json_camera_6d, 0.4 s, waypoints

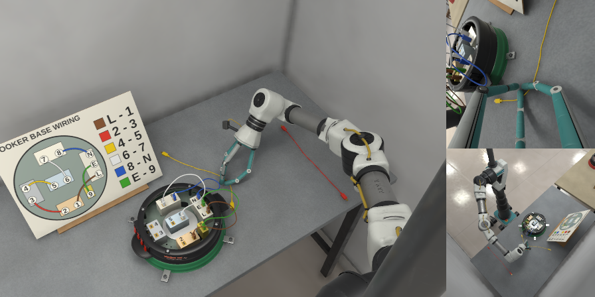R 3 106 1364, -46 85 27, 51 -1 86, 6, tips 0 -10 200, 9 4 199, -8 4 199. Base. Camera 1127, 1 -64 -77
{"arm": {"position": [0.003, 0.106, 1.364], "rotation": [-0.733, -0.531, 0.426, 0.505, -0.006, 0.863], "gripper": 0.006, "thumb": [0.000, -0.010, 0.200], "index": [0.009, 0.004, 0.199], "middle": [-0.008, 0.004, 0.199]}, "base": [0.000, 0.000, 0.000]}

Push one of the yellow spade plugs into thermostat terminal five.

{"arm": {"position": [0.059, 0.098, 1.373], "rotation": [-0.811, -0.457, 0.364, 0.496, -0.209, 0.843], "gripper": 0.010, "thumb": [0.000, -0.010, 0.200], "index": [0.009, 0.006, 0.200], "middle": [-0.010, 0.007, 0.200]}, "base": [0.000, 0.000, 0.000]}
